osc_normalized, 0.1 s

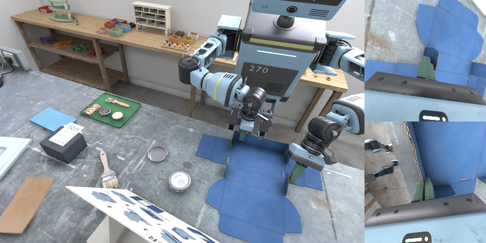R 483 -70 39, 0 0 -100, 100 -1 0, 3. L 646 123 49, 50 -20 -84, 0 -97 24, 0. Base. Camera 1145 -149 698, -70 -21 -69, -30 95 2

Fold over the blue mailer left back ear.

[0.000, 0.000, 0.000, 0.000, 0.000, 0.000, 1.00, 0.001, -0.049, -0.025, 0.074, 0.022, 0.000, 1.00, 0.000, 0.000, 0.000]
